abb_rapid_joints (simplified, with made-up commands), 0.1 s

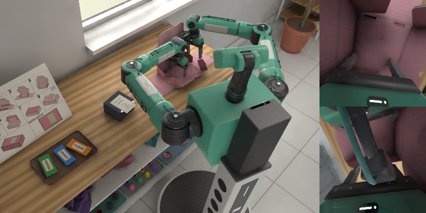R joints 96 31 -99 77 101 -95 -64, 658 -209 86, -18 -7 -98, 93 33 -19, 82. L joints 86 6 -94 75 87 -77 0, 631 -94 16, 5 -14 -99, -93 -36 0, 94. Torso joints 546. Base. Camera -606 701 1293, 59 -33 -74, -43 -90 5
T_ROB_R: MoveAbsJ [96.1,31.4,-99.4,77.2,100.8,-95.2,-64.4], v10, fine, tool0;
T_ROB_R: g_MoveTo 81.6;
T_ROB_L: MoveAbsJ [85.8,5.9,-93.6,74.5,87.0,-76.6,0.1], v10, fine, tool0;
T_ROB_L: g_MoveTo 94.4;
Set_torso [545.5];
Set_base [0.0,0.0,0.0];

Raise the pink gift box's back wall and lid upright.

T_ROB_R: MoveAbsJ [95.2,31.0,-99.7,76.4,99.9,-94.0,-64.2], v60, fine, tool0;
T_ROB_R: g_MoveTo 71.5;
T_ROB_L: MoveAbsJ [84.8,5.6,-94.3,74.0,86.3,-75.8,0.0], v100, fine, tool0;
Set_torso [543.9];
Set_base [0.1,0.0,0.0];
